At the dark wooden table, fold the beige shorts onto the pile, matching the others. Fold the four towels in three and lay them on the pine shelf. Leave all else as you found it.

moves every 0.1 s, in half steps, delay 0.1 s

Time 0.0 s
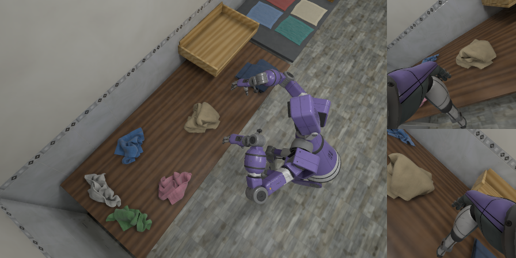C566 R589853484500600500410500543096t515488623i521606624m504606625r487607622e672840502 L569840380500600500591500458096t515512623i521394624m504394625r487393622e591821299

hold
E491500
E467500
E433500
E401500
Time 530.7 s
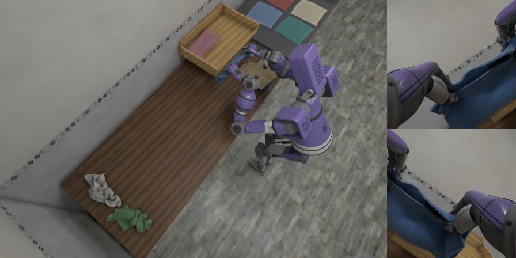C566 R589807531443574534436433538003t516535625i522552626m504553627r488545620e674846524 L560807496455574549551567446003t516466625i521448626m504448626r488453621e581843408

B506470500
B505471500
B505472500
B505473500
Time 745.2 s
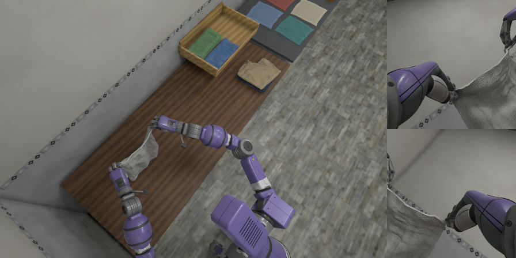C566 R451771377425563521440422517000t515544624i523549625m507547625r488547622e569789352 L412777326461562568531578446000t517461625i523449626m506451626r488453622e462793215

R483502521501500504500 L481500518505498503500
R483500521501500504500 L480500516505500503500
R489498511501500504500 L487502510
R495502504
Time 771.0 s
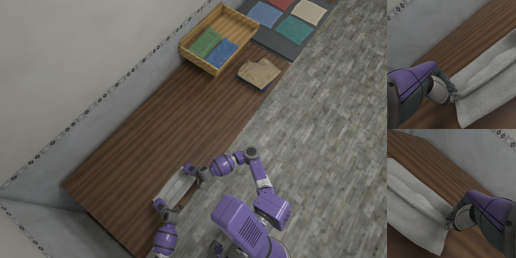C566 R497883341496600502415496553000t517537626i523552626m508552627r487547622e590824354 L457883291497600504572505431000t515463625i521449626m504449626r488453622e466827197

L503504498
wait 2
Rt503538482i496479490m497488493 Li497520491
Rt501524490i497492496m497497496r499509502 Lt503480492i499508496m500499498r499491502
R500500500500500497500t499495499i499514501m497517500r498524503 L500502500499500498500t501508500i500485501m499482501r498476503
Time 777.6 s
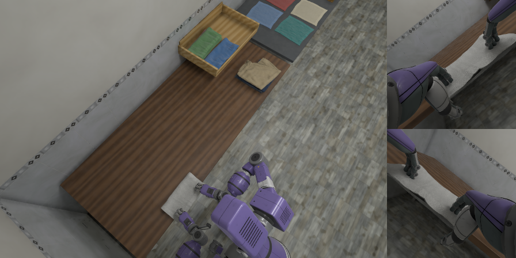C566 R520890311471594516417467545066t515506625i521588626m505587626r487588621e606839347 L492891275477594524563533430066t515494624i522413625m504413625r488412622e477842183

R506510498517500532500e522528480 L505510493530500525500
R505510496517500532500e518526481 L505510496530500525500
R502510499516500530500e511524481 L502510499526500523500
R498510501515500529500e505522483 L498512501522500521500
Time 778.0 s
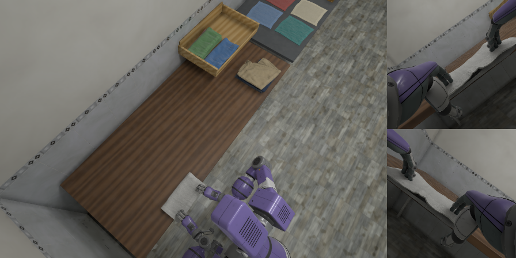C566 R520892311452584526426445539066t515506625i521588626m504587626r487588621e610844344 L492892275463583541556556439066t515494624i521413625m504413625r488412622e481846180

R497512502515500529500 L497512502522500521500
R495512504514500527500 L497512502523500520500
R495512504514500527500 L497512502523500520500
R497512505515500526500 L495512504522500521500
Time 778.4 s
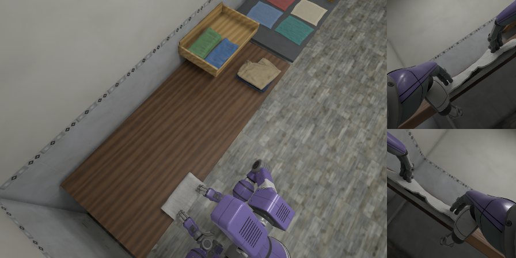C566 R519894312433566535442425531066t515506625i521588626m504587626r487588621e610850339 L491895276449566556544575451066t515494624i521413625m504413625r488412622e486852181

R495506504514500525500 L491506505520500520500
R492502506513500526500 L491502507522500518500
R489502509513500526500 L491500507523500520500
R491502507514500525500e476516486 L491500507520500520500e507516525
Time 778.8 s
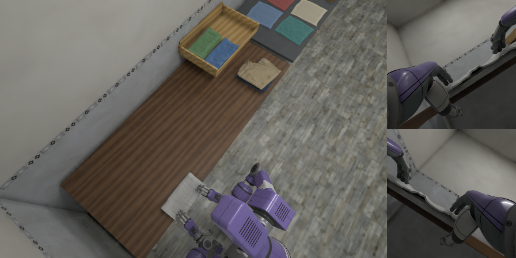C566 R517895313422547541458412522066t515506625i521588626m504587626r487588621e607855335 L489895277441547565532588465066t515494624i521413625m504413625r488412622e489857184

R494500505510500515500 L494502505511500511500
hold
hold
hold
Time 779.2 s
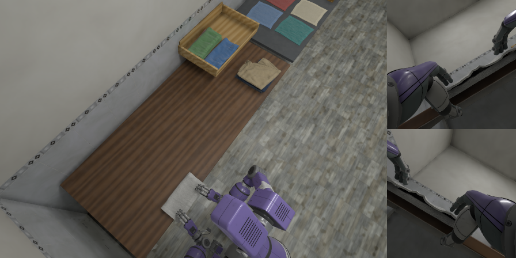C566 R516894314418537543467407517066t515506625i521588626m504587626r487588621e605856334 L488895278438537569525593472066t515494624i521413625m504413625r488412622e489858187

Rt500504500i500496500m500495500r500495500 Lt500494500i500505500m500505500r500505500
L500498500
Rt500504500i500496500m500495500r500495500 Lt500494500i500505500m500505500r500505500
Rt500504500i500496500m500495500r500495500 Lt500495500i500505500m500505500r500505500
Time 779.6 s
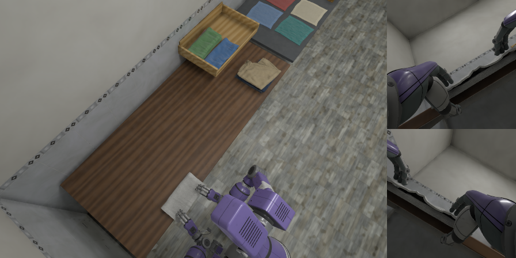C566 R516894314418537543467407517059t515509625i521584626m504583626r487583621e605856334 L488895278438538569525593472057t515489624i521417625m504417625r488417622e489858187

Rt500504500i500496500m500495500r500495500 Lt500495500i500505500m500505500r500505500
Ri500495500m500495500r500495500 Li500505500m500505500r500505500
Rt500504500i500495500m500494500r500495500 Lt500496500i500505500m500505500r500505500
Rt500504500i500495500m500494500r500495500 Lt500496500i500505500m500505500r500505500
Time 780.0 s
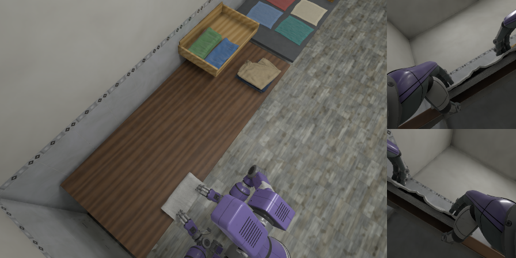C566 R516894314418537543467407517049t515514625i521578626m504576626r487577621e605856334 L488894278438538569525593472045t515484624i521424625m504424625r488423622e489858187

Rt500504500i500494500m500494500r500495500 Lt500496500i500505500m500505500r500505500
Rt500504500i500494500m500494500r500495500 Lt500497500i500505500m500505500r500505500
Rt499505500i500494500m500494500r500495500 Lt500497500i500505500m500505500r500505500
Rt499505500i500494500m500494500r500495500 Lt500497500i500505500m500505500r500505500
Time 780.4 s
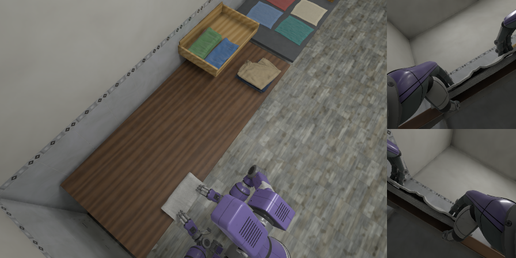C566 R516894314418537543467407517036t515519625i521571626m504569626r487571621e605856334 L488894278438538569525593472034t515480624i521430626m504430625r488429622e489858187

Rt500505500i500494500m500494500r500495500 Lt500496500i500505500m500505500r500505500
Rt500505500i500493500m500494500r500495500 Lt500496500i500506500m500505500r500505500
R500500500t500506499i500493499m500493499r500495500 Lt500496500i500506500m500505500r500506500
Rt500506500i500492500m500492499r500495500 Lt500496500i500506500m500505500r500506500
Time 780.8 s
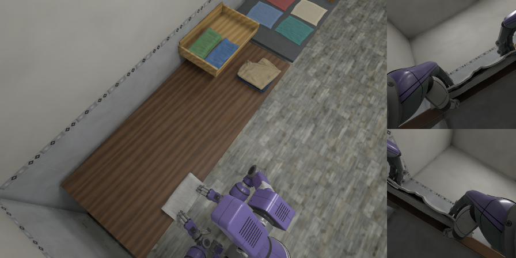C566 R516894314418537543467407517025t515524625i521565626m504564626r487565622e605856334 L488894278438538569525593472026t515476624i521435626m504434626r488435622e489858187

Rt500506500i500492500m500492499r500495500 Lt500496500i500507499m500506499r500506500
Ri500492499m500492499r500495500 Lt500495500i500508499m500506499r500507499
Rt500506500i500489499m500498499r500495500 Lt500495500i500508499m500506499r500507499
Rt500506499i500490498r500494500 Lt500495500r500507499
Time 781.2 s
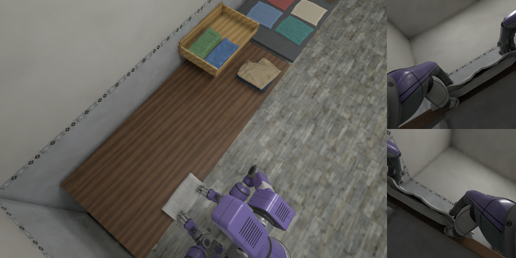C566 R516894314418537543467407517017t515529625i521560627m503561627r487560622e605856334 L488894278438537569525593472018t515472624i521440626m504438626r487439622e489858187

Rt500507499i499495498r500494499 Lt500495500i500508499m500506500r500507499
Rt500508499r501493499 L497506500t500494500i500503499r500502499
Rt500508498i499489497m501495498r501491499 Lt500493499m500506499
Rt501518494i499482495m501492497r501495498 Lt500491499i500501499m500501499
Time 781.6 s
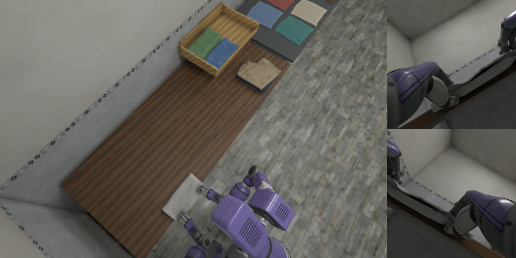C566 R516894314418537544467407517013t516532625i521560627m503561627r487557623e605856334 L488894278438537569525593472013t515470625i521443626m504441626r487442622e489858186

Rt503528488i498476491m501489495r501492497 Lt500491499
Rt503530486i498475489m500489495r501492496 Lt499494499
Rr501494497 Lt501486495i499510497m500506498r501503499
Rt501526488i493477490r501495498 Lt502475490i499516494m500510496r501504498
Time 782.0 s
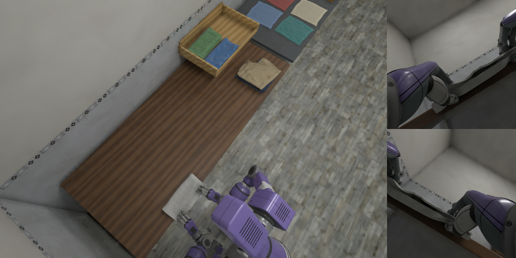C566 R516893314418536543468407517004t516538623i522557627m503558625r488552621e605856334 L488894278438537569525593472011t516466625i521441626m504440626r487441622e489858186

Ri497475490 Lt503467485i498521491m500513495r501506498
Rt503526488m502490496r500498499 Lr500505498
hold
R498508507t503527487i497474489m501490496 L494506499
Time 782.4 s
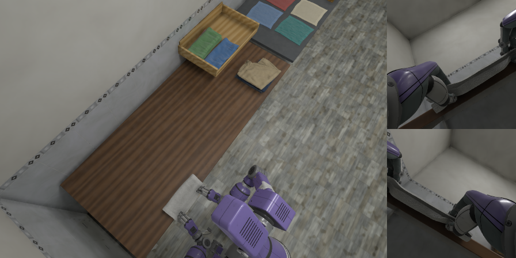C566 R516893314418536543468407517004t516538623i522556627m504557625r488551620e605856334 L489894278438537569524593472006t513463624i516442626m502441626r487443621e489858187

R498506507t503528487m500490496 L493506501r501503499
hold
R496506508m501489496 L493506501
L493504501
Rt504529487i498474489
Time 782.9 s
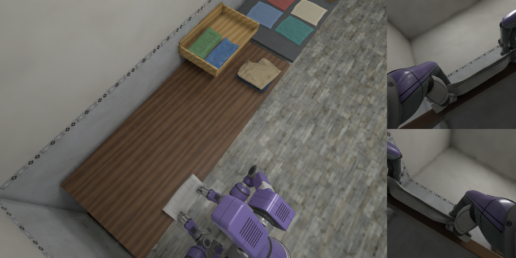C566 R516893314417537543468407517003t515537623i521556627m504556626r488550620e605856334 L489893278438537569525593472006t514463624i516442626m502442626r488444621e489858187

R496506508
hold
Rm501489495 L491504502
R496504511t504530486
hold
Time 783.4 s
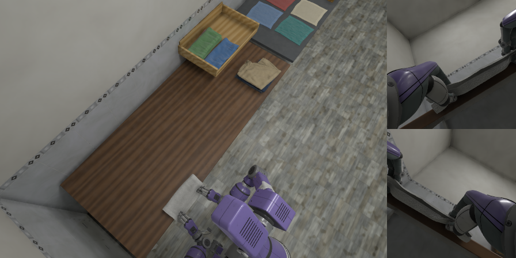C566 R516893314418537543467407517003t515537624i521555627m504556626r488550620e605856334 L488893279438537569525593472005t514463624i516442626m502442626r488445621e489857186

L490504500
R496504508
L491502502
R496504511
hold
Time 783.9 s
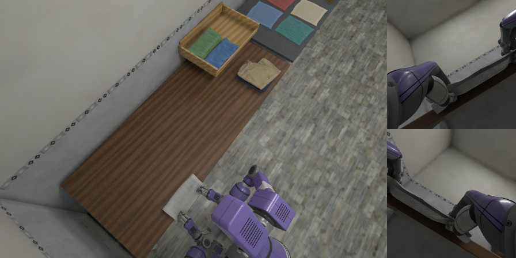C566 R516892314418537543467407517003t515537624i521555627m504556626r488550620e605856335 L488893279438537569525593472005t514462624i516442626m503442626r488445621e489857186

R496504508 L490502500
R496502508
L490502500
hold
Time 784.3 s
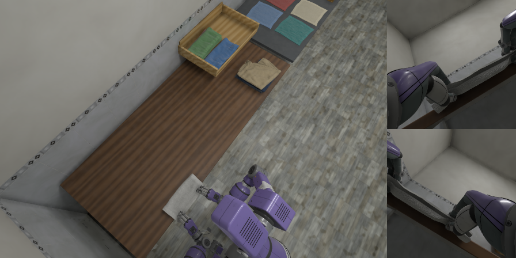C566 R515892314418537543467407517003t515537624i521555627m504556626r488550619e605855335 L488892279438537569525593472005t514462624i516442626m503442626r488445620e489857186

R499502508 L491502502
Li503521492
hold
hold
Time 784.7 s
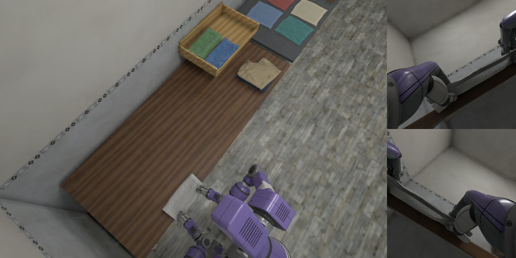C566 R515892315418537543467407517003t515537624i521555627m504556626r488550619e605855335 L488892279438537569525593472004t514462624i516443626m503443625r488445620e489857186

Lt504471486m502511495
R498498507498502497500 L492498499499500498500
R496488508498502494500 L488486501495500497500
R495480509497500492500 L488478504493498495500
R495476509495500491500 L488476504492498493500r500501500
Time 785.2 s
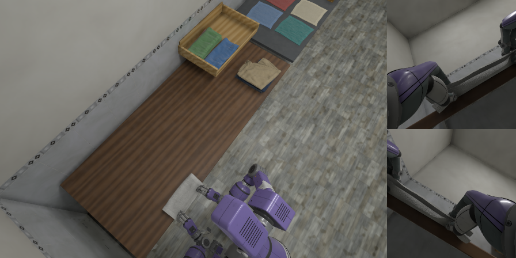C566 R515890315419539543465408518003t515537624i521555627m504556626r488550620e606854336 L487890279439539569526592470003t515461623i516443626m504444625r488446620e488856185

R495472509495500491500 L490472503492498493500i503521491
R495472507497500492500 L491472502493500495500r500501500
R492468509495500491500 L488468507492500493500
R484458515493502488500i498475489e500472523 L483458514491500492500t500471486r500501500e476472496
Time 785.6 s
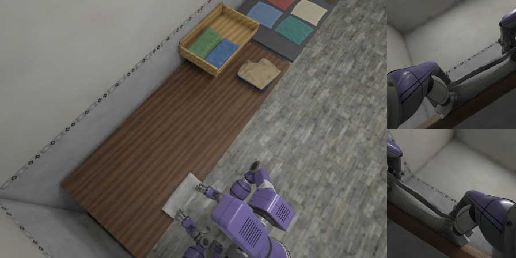C566 R513885316421546541459411521003t515537624i521555627m505555626r488550620e608850339 L485885280440546566530589466002t519462624i523443626m504446625r488447620e485852183

R479452519493500488500e497466525 L480452516490500490500i495520491e473468498
R478452517493500488500 L477452516489500489500r500501500
R480452516493500485500 L478452517489500489500
R478450517493500485500 L480450516490500490500r500501500
